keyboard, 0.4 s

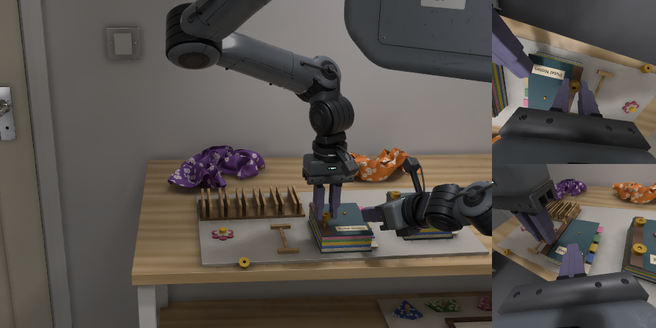R 258 640 1309, -53 43 74, 81 -1 59, 0. L 171 642 1323, 0 100 0, -99 0 -17, 21. Base. Camera 731, 0 38 93, 100 -1 0

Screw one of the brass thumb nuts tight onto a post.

R> f4 L> f3 x21
